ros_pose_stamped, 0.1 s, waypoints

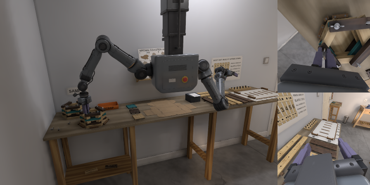R 258 -692 276, 36 -86 -36, -85 -46 25, 94. L 53 687 130, 0 0 -100, 76 -65 0, 15. Base. Camera -1219 447 620, 95 -14 -28, -15 -99 -5
right_pose: {position: {x: 0.2579, y: -0.6923, z: 0.2765}, orientation: {x: 0.742, y: -0.359, z: 0.425, w: 0.374}}
right_gripper: {position: 0.0940}
left_pose: {position: {x: 0.0535, y: 0.6868, z: 0.1305}, orientation: {x: -0.909, y: -0.417, z: 0.000, w: 0.000}}
left_gripper: {position: 0.0150}
base: {forward: 0.0000, left: 0.0000, turn_left: 0.000}

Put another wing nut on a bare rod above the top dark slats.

right_pose: {position: {x: 0.2573, y: -0.6925, z: 0.2758}, orientation: {x: 0.742, y: -0.359, z: 0.425, w: 0.374}}
left_pose: {position: {x: 0.0534, y: 0.6867, z: 0.1249}, orientation: {x: -0.908, y: -0.419, z: 0.000, w: 0.000}}
left_gripper: {position: 0.0066}
base: {forward: 0.0000, left: -0.0001, turn_left: 0.000}
